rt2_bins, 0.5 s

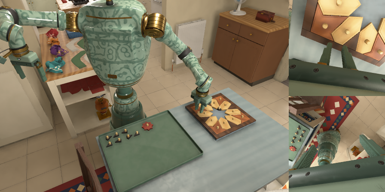R 424 -249 1201, 1 0 -100, 0 -100 0, 110. L 117 525 868, -1 1 -100, 61 79 0, 26. Base. Camera 998 463 1670, -74 -23 -63, -26 96 -5

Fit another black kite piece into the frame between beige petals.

0 128 128 128 128 128 128 0 184 47 128 128 128 128 195 128 128 128
